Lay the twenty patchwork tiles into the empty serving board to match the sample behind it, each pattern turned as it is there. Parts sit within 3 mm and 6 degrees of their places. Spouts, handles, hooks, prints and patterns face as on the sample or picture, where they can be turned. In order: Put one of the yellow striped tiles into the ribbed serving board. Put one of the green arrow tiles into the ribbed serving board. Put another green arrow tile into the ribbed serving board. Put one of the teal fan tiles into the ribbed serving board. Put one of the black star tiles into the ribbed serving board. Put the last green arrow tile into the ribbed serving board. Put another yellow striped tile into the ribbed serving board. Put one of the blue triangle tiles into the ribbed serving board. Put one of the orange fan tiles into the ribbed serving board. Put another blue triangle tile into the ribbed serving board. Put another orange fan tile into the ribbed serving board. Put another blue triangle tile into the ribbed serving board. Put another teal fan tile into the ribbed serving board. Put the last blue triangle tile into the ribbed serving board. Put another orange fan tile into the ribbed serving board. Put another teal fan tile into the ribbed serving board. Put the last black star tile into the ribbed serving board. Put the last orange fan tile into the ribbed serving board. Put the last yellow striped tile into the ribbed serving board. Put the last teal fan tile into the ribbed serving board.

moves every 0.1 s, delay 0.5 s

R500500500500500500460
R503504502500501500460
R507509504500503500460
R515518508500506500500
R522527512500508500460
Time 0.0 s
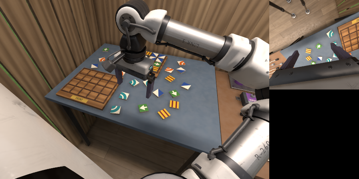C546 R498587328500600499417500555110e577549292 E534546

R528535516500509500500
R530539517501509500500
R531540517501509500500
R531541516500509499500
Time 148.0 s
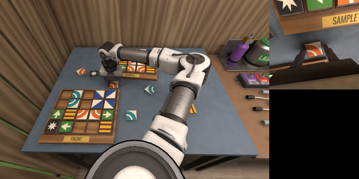C552 R469649370500600500600500499064e545575324 E500552

R500500500500500500460
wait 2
R500500500500500500460
R500500500500500500490
R500500500500500500490
R500496500500500500490
R500488500
R499480497
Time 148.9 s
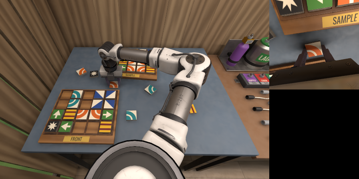C552 R469649370500600500600500499049e545575324 E500552

R496476491
R491476482
R486480472
R482485463
R479490455
R476494451e494497503
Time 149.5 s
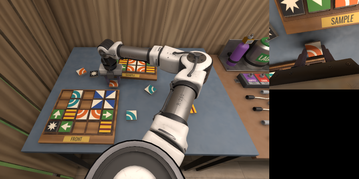C552 R468644369500600500600500499049e545571323 E500552

R475498450
R475500450
R475500450
R475500450
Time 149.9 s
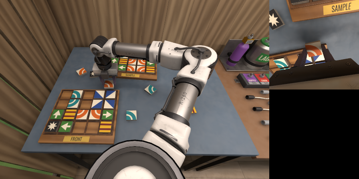C552 R463637357500600501600500499049e545566323 E500552

R475500450
R475501451
R477502454499500501500
R480505460
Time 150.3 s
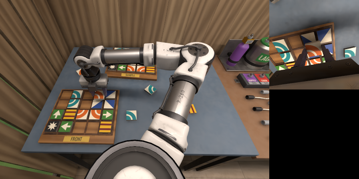C552 R453636337500600501600500499049e541565325 E500552

R484506468
R489507477
R493507486
R496507493e493507503
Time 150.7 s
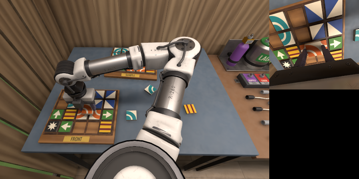C552 R444636319500600501600500499049e533564329 E500552

R499506497e496507501
R500504499
R500502500
R500501501
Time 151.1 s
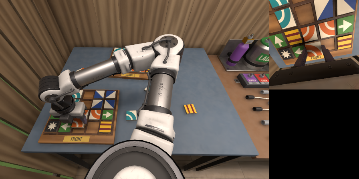C552 R437638305500600500600500499049e522565333 E500552

hold
hold
hold
R501501500
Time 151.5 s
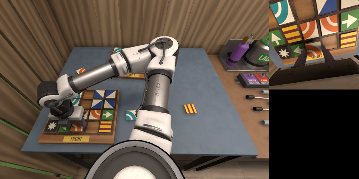C552 R437640304500600500600500499049e521567333 E500552

R502504500
R502506500
R501507500
R499507500
R498506500
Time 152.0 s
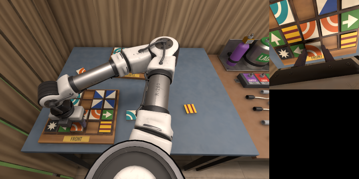C552 R437640304500600500600500499049e521567333 E500552

R499505500
R500504500
R500503500
hold
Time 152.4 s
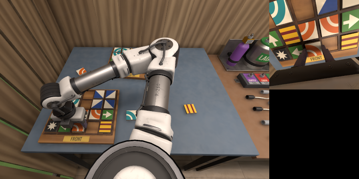C552 R437643304500600500600500499049e522568333 E500552

hold
R500503500500501500510
R500503500500501500503
R500502500
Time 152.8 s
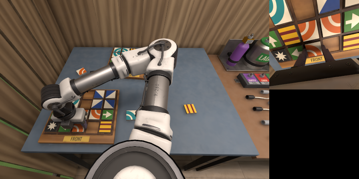C552 R437644304500600500600500499049e521569333 E500552

R501500500
R501494500
R501483500
R503478501
R509481502500499500500
R518488505
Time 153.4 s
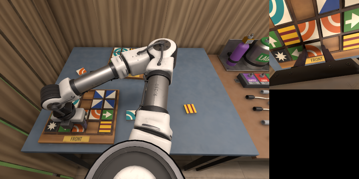C552 R437644304500600500600500498049e521569333 E500552

R528492508
R538495511
R545497513500499500500
R549500514
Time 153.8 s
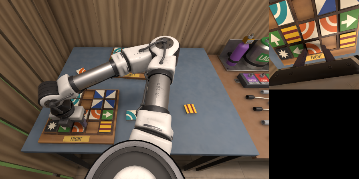C552 R438638304500600500600500498052e523565332 E500552

R551500514500499500500
R551502514500499499500
R551504514500499499500e549505458
R550508514500499499500
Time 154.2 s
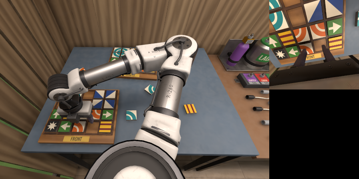C552 R448635307500600500600500499052e535563328 E500552

R548512513
R543515512500499499500
R537517510
R528517508
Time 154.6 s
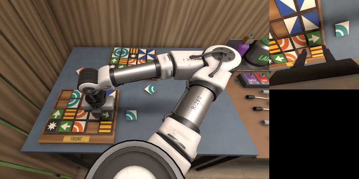C552 R467635313499600500600501501052e557563313 E500552

R518514505500499500500
R509509503
R503505501
R500502500
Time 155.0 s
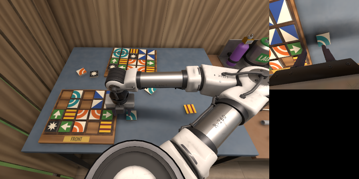C552 R486640318500600500600500502052e573566296 E500552

hold
hold
hold
R499504501500500500512
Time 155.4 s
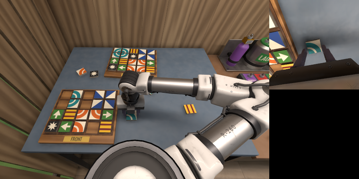C552 R495646320500600500600500503052e578569289 E500552

R499507502
R499508501
R500506501
R500504500
hold
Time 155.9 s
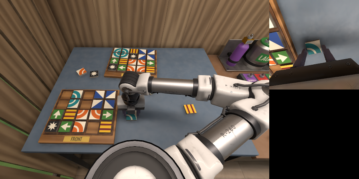C552 R495646320500600500600500503052e578569289 E500552

hold
hold
hold
hold
